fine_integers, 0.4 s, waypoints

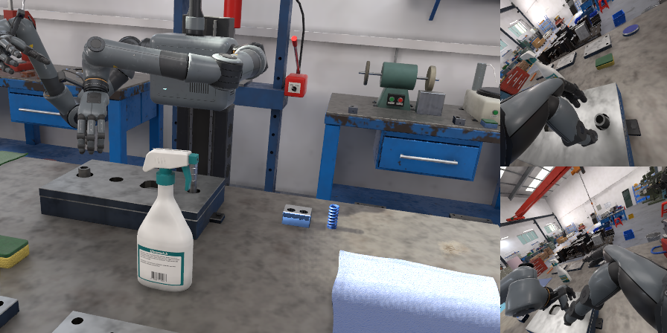R 544 -289 344, 7 92 -39, 99 -2 13, 96, tips 17 -13 122, 29 106 123, 6 107 125, -18 107 121. L 611 -94 153, 3 -4 -100, -89 -46 0, 60, tips 17 -8 123, 27 -85 124, 6 -85 124, -16 -85 121. Camera 1635 534 507, -93 -18 -32, -21 98 7
54439,-28898,34376,-14819,-15847,-11191,9600,1683,-1270,12193,2906,10596,12350,560,10700,12461,-1797,10679,12108,61104,-9408,15314,26671,-16156,721,5991,1674,-835,12319,2705,-8494,12421,560,-8459,12447,-1596,-8457,12089

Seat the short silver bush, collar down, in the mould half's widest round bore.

54423,-28787,34412,-14828,-15860,-11185,9600,1682,-1267,12195,2905,10593,12350,560,10697,12462,-1797,10676,12109,57513,-4898,20338,26673,-16151,679,6037,1682,-809,12318,2712,-8519,12421,560,-8412,12448,-1591,-8501,12091
